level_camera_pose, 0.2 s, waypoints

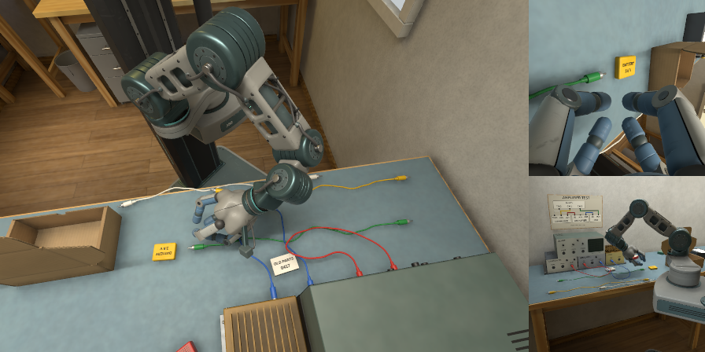R -154 581 213, -76 64 -9, -53 -55 65, 26, tips 0 -23 157, 22 0 158, 0 22 157, -22 0 157. Base. Camera 664, -1 85 53, 100 1 0
R462645303424564491447445565026t500500500i500500500m500500500r500500500 B500500500

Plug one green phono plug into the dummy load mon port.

R461646303424564491447446565026t500500501
